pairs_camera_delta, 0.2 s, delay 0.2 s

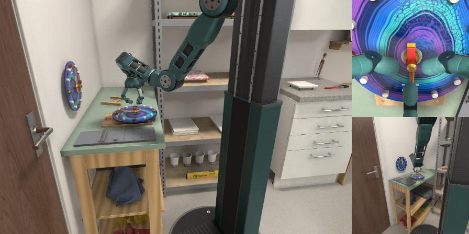R -212 -72 1194, 1 93 37, -36 35 -87, 29, tips 0 -24 136, 20 11 136, -20 11 136. Base. Camera 1330, 0 -93 -38

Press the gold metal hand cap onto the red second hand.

position x=+31 y=-36 z=-5 rotation rx=+0.0 ry=-3.2 rz=-1.2 grip=+37 thumb thumb_x=+0 thumb_y=-19 thumb_z=+15 index index_x=+17 index_y=+9 index_z=+15 middle middle_x=-20 middle_y=+11 middle_z=+17
